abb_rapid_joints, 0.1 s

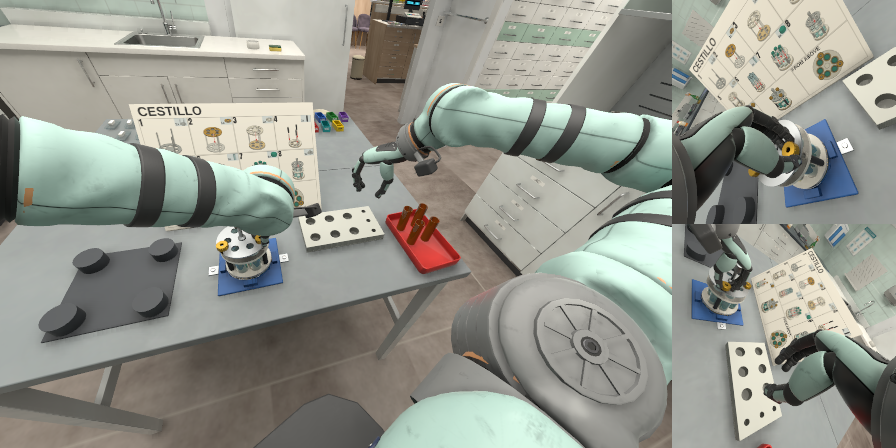R joints 105 122 -92 130 116 -59 26, 396 -371 202, 0 0 -100, 94 34 0, 28, tips 13 19 104, 20 60 105, 5 59 105. L joints 131 10 -107 86 103 -72 128, 467 -150 116, 0 0 -100, -100 2 0, 16, tips 13 -26 104, 20 -54 105, 5 -54 105. Torso joints 222. Base. Camera 139 -55 497, 52 -47 -71, -60 -80 9
T_ROB_R: MoveAbsJ [105.1,122.2,-91.7,130.0,116.1,-58.7,25.7], vmax, fine, tool0;
T_ROB_R: g_MoveTo 28.0;
T_ROB_R: Set_thumb [12.7,18.9,104.3];
T_ROB_R: Set_index [20.3,59.6,105.1];
T_ROB_R: Set_middle [5.2,59.4,104.9];
T_ROB_L: MoveAbsJ [130.6,9.8,-107.1,86.2,102.9,-71.7,127.5], vmax, fine, tool0;
T_ROB_L: g_MoveTo 15.7;
T_ROB_L: Set_thumb [13.5,-25.7,104.0];
T_ROB_L: Set_index [19.7,-54.1,105.2];
T_ROB_L: Set_middle [5.4,-54.0,104.5];
Set_torso [222.1];
Set_base [0.0,0.0,0.0];

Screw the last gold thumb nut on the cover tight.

T_ROB_R: MoveAbsJ [105.1,122.1,-91.7,129.9,116.0,-58.7,25.8], vmax, fine, tool0;
T_ROB_R: g_MoveTo 28.1;
T_ROB_R: Set_thumb [12.8,19.1,104.3];
T_ROB_R: Set_index [20.3,59.7,105.1];
T_ROB_L: MoveAbsJ [124.9,16.9,-103.3,91.7,90.3,-61.8,108.3], vmax, fine, tool0;
T_ROB_L: g_MoveTo 0.7;
T_ROB_L: Set_thumb [14.4,-35.3,101.1];
T_ROB_L: Set_index [19.7,-49.4,103.3];
T_ROB_L: Set_middle [5.4,-49.2,102.8];
